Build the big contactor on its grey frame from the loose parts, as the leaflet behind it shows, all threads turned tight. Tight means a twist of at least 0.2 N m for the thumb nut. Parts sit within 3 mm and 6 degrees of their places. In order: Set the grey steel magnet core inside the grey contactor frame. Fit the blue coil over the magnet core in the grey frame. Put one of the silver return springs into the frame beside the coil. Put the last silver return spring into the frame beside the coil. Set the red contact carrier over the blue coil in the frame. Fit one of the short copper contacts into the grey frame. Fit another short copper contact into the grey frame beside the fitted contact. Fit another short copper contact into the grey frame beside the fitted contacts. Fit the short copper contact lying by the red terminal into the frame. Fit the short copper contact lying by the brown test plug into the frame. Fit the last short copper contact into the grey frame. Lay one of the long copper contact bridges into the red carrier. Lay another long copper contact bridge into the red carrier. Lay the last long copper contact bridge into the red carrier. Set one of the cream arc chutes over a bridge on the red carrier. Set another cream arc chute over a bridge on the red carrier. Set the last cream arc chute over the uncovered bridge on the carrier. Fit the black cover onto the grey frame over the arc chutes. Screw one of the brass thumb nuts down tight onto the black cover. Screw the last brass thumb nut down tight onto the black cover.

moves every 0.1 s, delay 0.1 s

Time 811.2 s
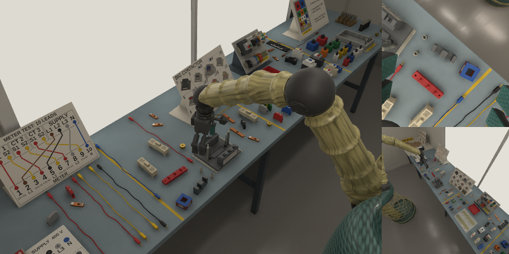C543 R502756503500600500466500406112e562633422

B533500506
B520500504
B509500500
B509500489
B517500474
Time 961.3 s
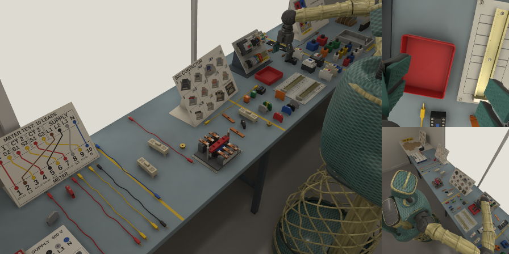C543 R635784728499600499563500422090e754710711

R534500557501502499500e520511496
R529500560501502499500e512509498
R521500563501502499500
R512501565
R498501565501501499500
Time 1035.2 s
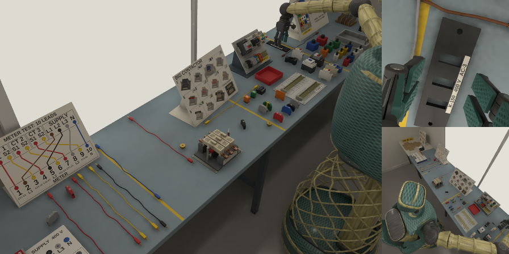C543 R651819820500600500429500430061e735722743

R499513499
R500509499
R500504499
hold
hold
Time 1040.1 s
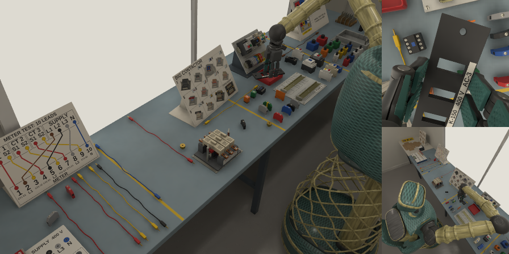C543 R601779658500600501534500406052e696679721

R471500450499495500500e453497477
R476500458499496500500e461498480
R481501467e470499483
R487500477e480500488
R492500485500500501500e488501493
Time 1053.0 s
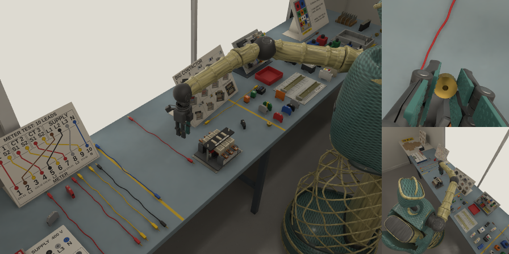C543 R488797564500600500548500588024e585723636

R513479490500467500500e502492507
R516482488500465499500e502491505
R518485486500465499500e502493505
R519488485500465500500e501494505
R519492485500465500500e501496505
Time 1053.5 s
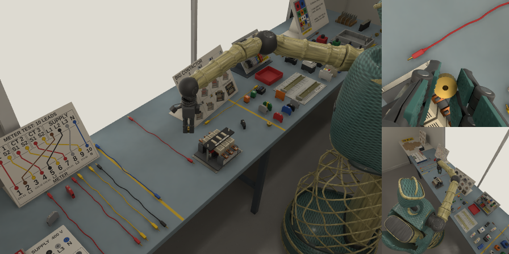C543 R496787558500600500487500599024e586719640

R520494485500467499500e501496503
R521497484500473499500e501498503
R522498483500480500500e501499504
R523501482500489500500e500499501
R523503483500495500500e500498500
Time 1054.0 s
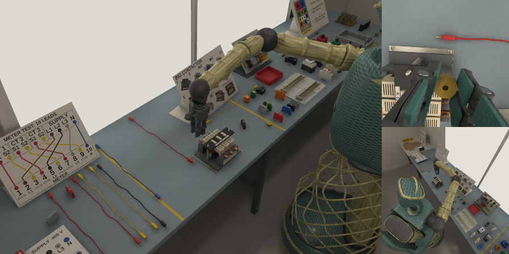C543 R508785549499600500440500580024e586717641

R521506484e500499500
R518509486e499502499
R512510491e498505498
R506509495
R502505498
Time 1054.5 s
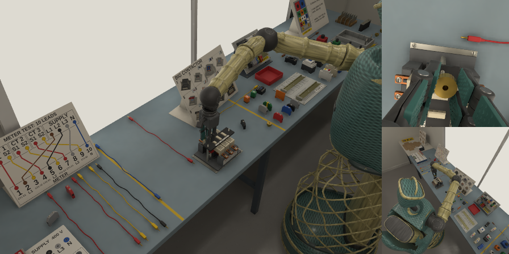C543 R517789542499600500438500579024e586718641

hold
hold
R500503500500497500500
R500507500500494500500
R500508499500494500500
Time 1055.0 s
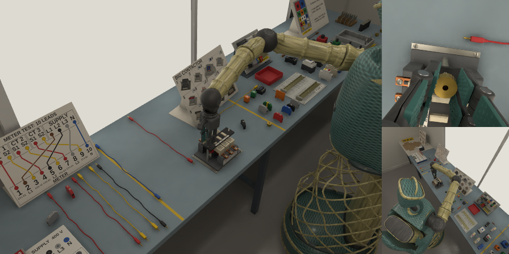C543 R517791542500600500436500577024e586719641

R500507499
R500506500
R500505500
R501503500
hold
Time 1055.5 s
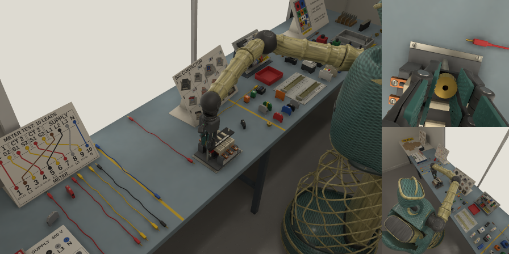C543 R517794542500600500433500574024e586721641

hold
R501501500500512499500e500502500
R501501500500526499500
R501501500500538500500e500495498
R501501500500547500500
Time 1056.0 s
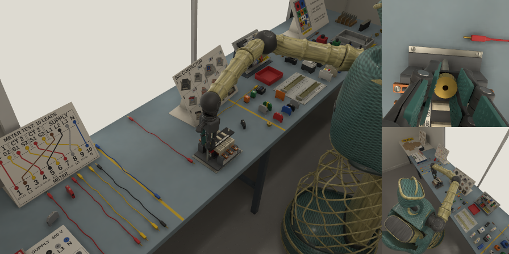C543 R517794542500600500454500589024e586720641

R501501500500551500500e501493498
R501501500500551500500
R501501500500551500500e501492497
R501501500500552500500
R501501500499552500500e501490497
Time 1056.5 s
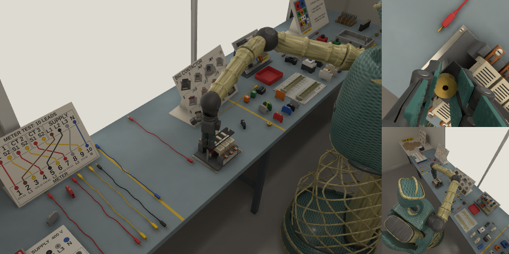C543 R517794542500600500546500589024e587714639

R501501500499551500500
R501501500500551500500e502490496
R501500500500551500500
R501500500500551500500e502489495
R501500500500551500500
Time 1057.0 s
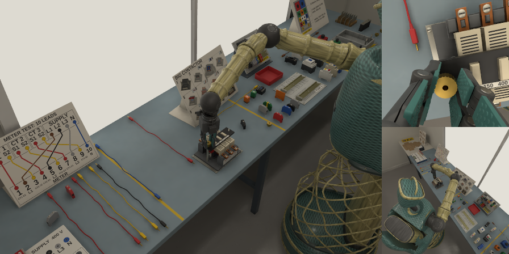C543 R517795542500600500599500513024e588708636

R501500500500552500500e502488494
R501500500500553500500
R501500500500553500500e503486492
R501500500500554500500
R501500500500554500500e504485491
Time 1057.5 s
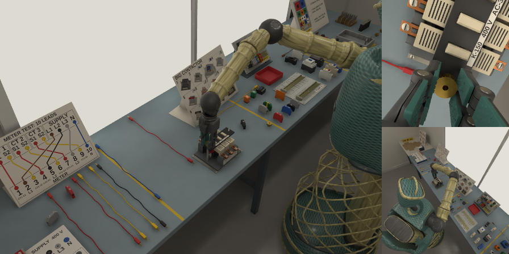C543 R517795542500600500565500424024e589701632

R501499499500554500500
R501499499500553500500e505484489
R501499499500553500500
R501499499499554500500e506482487
R501499499500554500500
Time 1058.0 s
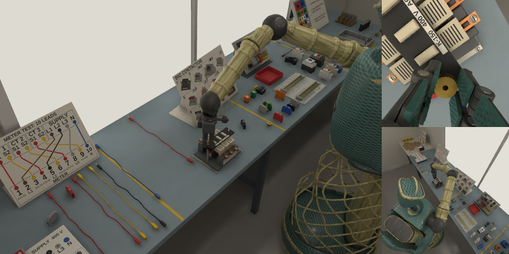C543 R517795542500600500470500405024e592692626

R501499499500554500500e507482484
R501498499500554501500
R501498499500549500500e507484484
R501498499500539500500
R501498499500526501500
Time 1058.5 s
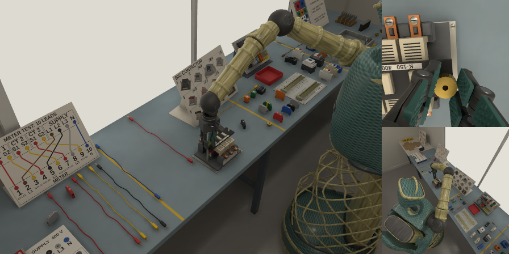C543 R517795542500600500405500470024e595683617

R501498499500512500500
R501498499500503500500
hold
hold
R501498499500500500510
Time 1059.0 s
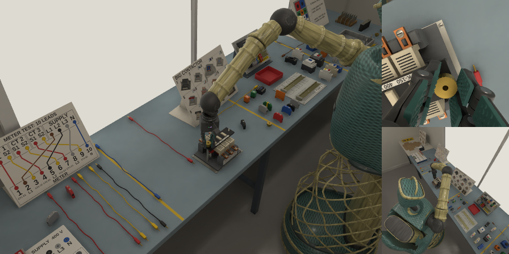C543 R517795542500600500401500487024e596682615

hold
hold
hold
R499500500500494500500
R500500500500482500500e496508510
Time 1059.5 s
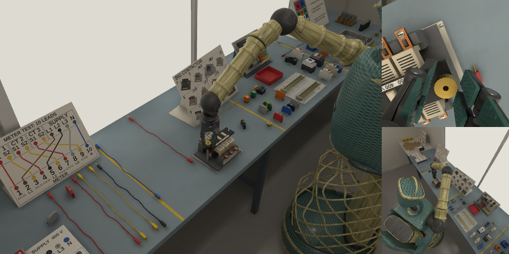C543 R517795542500600500401500484034e596682615

R500500500500469500500
R500500501500457500500e494514518
R500500500500449500500
R500501500500447500500e493518518
R500501500500447500500
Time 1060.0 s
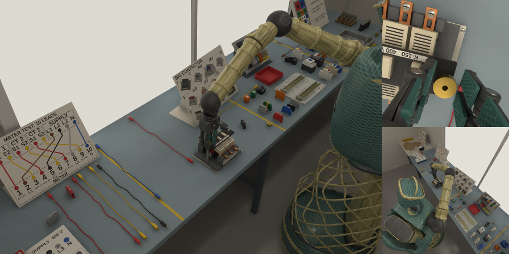C543 R517795542500600500443500418034e593690624

R500501500500446500500e494518516
R500500500501446500500e494519515
R500500500501447500500
R500500500500447500500e495517511
R501500500500446500500
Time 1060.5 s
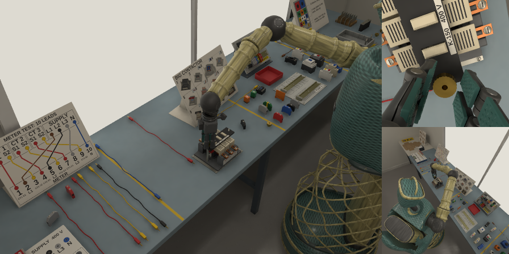C543 R517795542500600500540500408034e590699631

R501500501500446500500e496516510
R500500500501447500500e496518509
R500501500501447500500
R500501500500448500500e497514507
R500500500500449500500
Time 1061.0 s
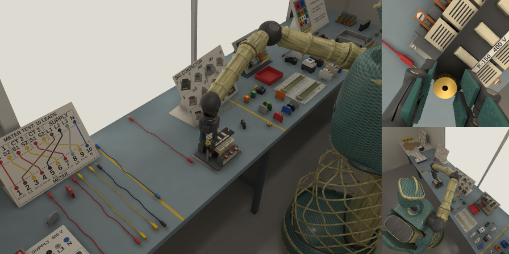C543 R517795542500600500599500485034e588707636

R500500500500449500500e497513505
R500500499500449500500e497514505
R501501499501449500500e498514505
R500500500501449500500
R500500501500449500500e499510505
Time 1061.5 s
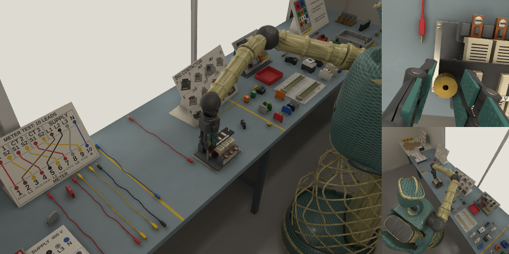C543 R517795542500600500569500573034e587714638

R500500500500449500500
R501500500500449500500e499509504
R500499499500450500500e499511504
R500500500500457500500
R500501500501467500486e499506500
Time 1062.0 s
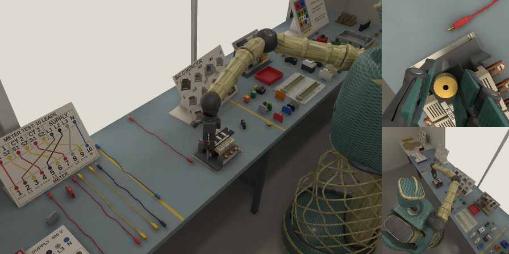C543 R517795542500600500484500599034e586719640

R500500500500481500500
R501500499
R500499500500499500500
R501499500500501500500
R501499500500512500495
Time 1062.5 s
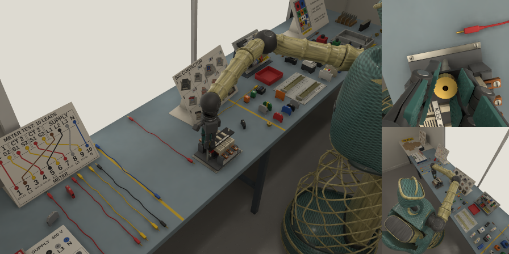C543 R517795542500600500468500595024e586720641

R501499500500525500500e500496498
R501499500500538500500
R500499500500547500500e501492497
R501499500500551500500
R501499500500551500500e501491497
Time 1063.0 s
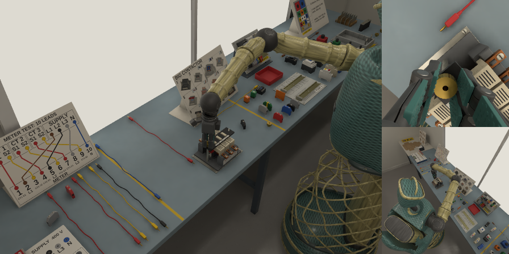C543 R517795542500600500539500592024e586716639

R501499500500551500500
R501499500500551500500e502489497
R501499500500551500500
R501499500500552500500e502489496
R501499500500552500500
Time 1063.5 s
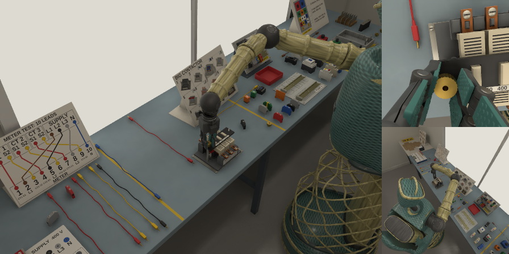C543 R517795542500600500598500521024e587710637

R501498500500551500500e503486495
R501498500500551500500e502487494
R501498500500552500500e502487493
R501498500500553500500
R501498500500553500500e504484491
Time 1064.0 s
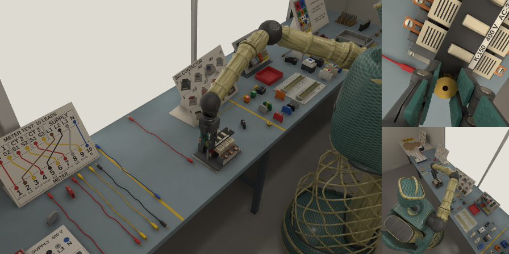C543 R517795542500600500572500430024e589703634

R501498500500554500500
R501498500500554500500e504484490
R501498499500554500500
R501497499500553500500e505483488
R501497499500553500500
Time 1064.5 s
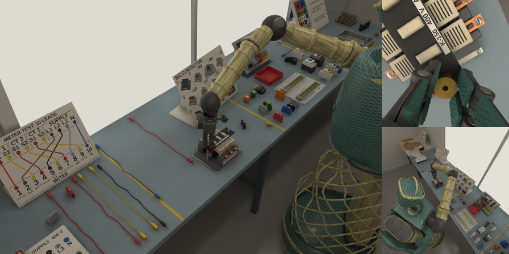C543 R517795542500600500479500402024e591694628

R501497499500554500500e506482485
R501497499500555500500
R501497499500556500500e508481482
R501497499500557500500
R501496499500551500500e508483482
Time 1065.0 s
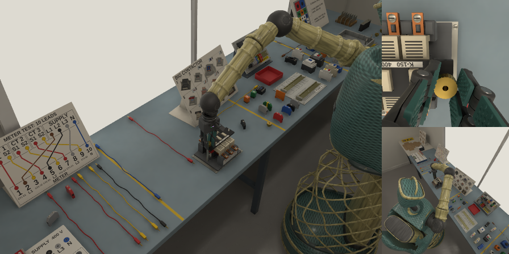C543 R517795542500600500405500470024e595685618

R501496499500540501500e507486485
R501496499500526501500e505491490
R501496499500512500500e503495495
hold
hold
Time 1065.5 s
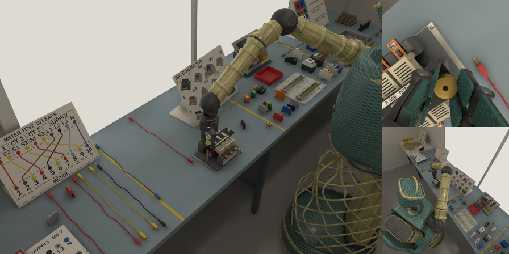C543 R517796542500600500401500512024e597681613

hold
R501496499500499500510
R501496499500499500509
hold
hold
R499501501500493500500
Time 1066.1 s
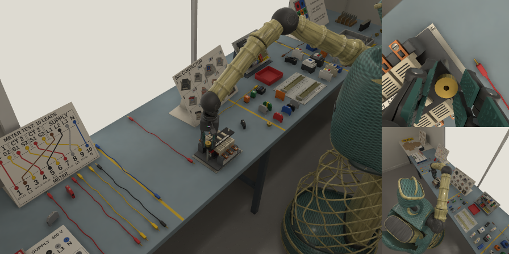C543 R517794542500600500401500511033e597681613

R500501500500480500500
R501500500500466500500e494511515
R500500500500454500500
R499501501500447500500e492518521
R500501500500444500500
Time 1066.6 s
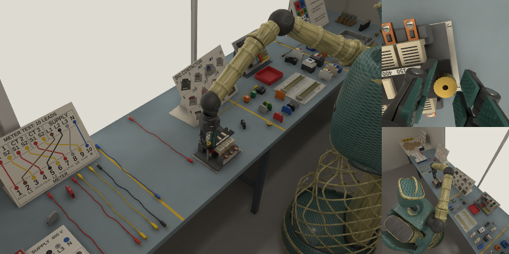C543 R517795542500600500416500446033e594687621

R500500500500444500500e493519518
R500500500501445500500e493520517
R500500500501447500500
R500500500500447500500e495517513
R501500499500447500500
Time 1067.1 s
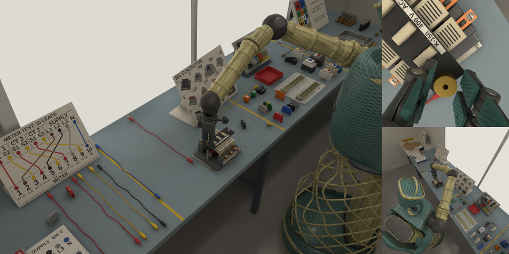C543 R517795542500600500503500400033e590697630

R501500501500447500500e495517511
R500500500500446500500
R500501500501446500500e496517509
R500500499501447500500
R500501500500448500500e497515508
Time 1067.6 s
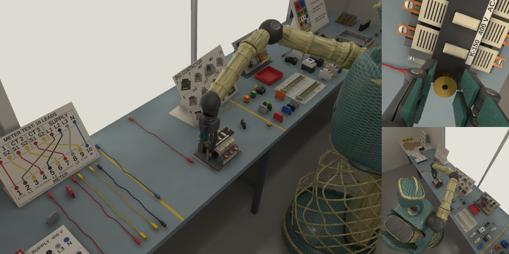C543 R517795542500600500587500450033e588705635

R500500500500449500500e497515508
R501500500500449500500
R501500500500449500500e497513505
R500500500501449500500
R500501500501449500500e498513504
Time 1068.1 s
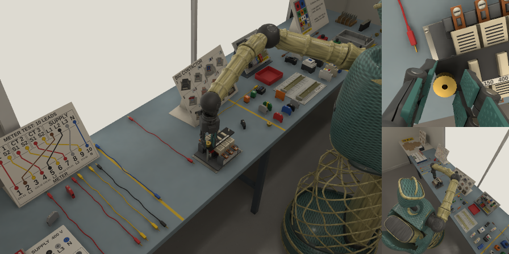C543 R517795542500600500590500543033e587712638

R500500500500449500500
R500500500500449500500e498512504
R500499500500449500500
R500500500500449500500e499509503
R501500500500451500500
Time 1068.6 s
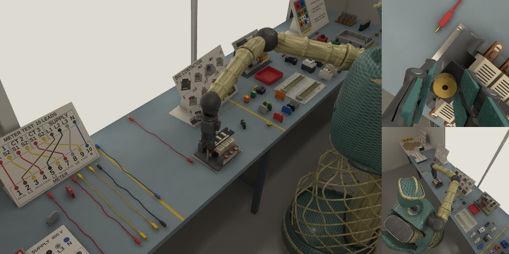C543 R517794542500600500516500599033e586718640

R501501500500459500500e499509503
R500500500501469500487
R500500499501483500500
R500499499500494500500
hold
